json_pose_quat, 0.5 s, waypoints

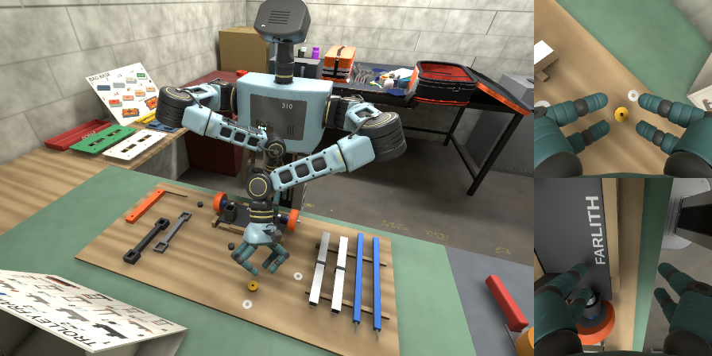R 274 53 59, 5 7 -100, -100 1 -5, 85, tips 19 -50 131, 19 50 131, -19 50 131, -19 -51 131. L 570 102 83, 57 19 -80, 62 -74 26, 30, tips 18 23 109, 19 -23 109, -19 -23 109, -19 23 109. Base. Camera 927 222 652, -78 -24 -58, -31 95 3
{"right": {"position": [0.274, 0.053, 0.059], "rotation": [0.044, -0.705, 0.708, 0.009], "gripper": 0.085, "thumb": [0.019, -0.050, 0.131], "index": [0.019, 0.050, 0.131], "middle": [-0.019, 0.050, 0.131], "ring": [-0.019, -0.051, 0.131]}, "left": {"position": [0.570, 0.102, 0.083], "rotation": [0.022, 0.879, 0.360, 0.314], "gripper": 0.030, "thumb": [0.018, 0.023, 0.109], "index": [0.019, -0.023, 0.109], "middle": [-0.019, -0.023, 0.109], "ring": [-0.019, 0.023, 0.109]}, "base": [0.000, 0.000, 0.000]}

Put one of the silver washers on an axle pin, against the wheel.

{"right": {"position": [0.274, 0.052, 0.059], "rotation": [0.043, -0.706, 0.707, 0.009], "thumb": [0.019, -0.051, 0.131], "index": [0.019, 0.051, 0.131]}, "left": {"position": [0.622, 0.089, 0.060], "rotation": [-0.119, 0.858, 0.229, 0.444], "index": [0.019, -0.023, 0.110], "middle": [-0.019, -0.023, 0.110], "ring": [-0.019, 0.023, 0.110]}}
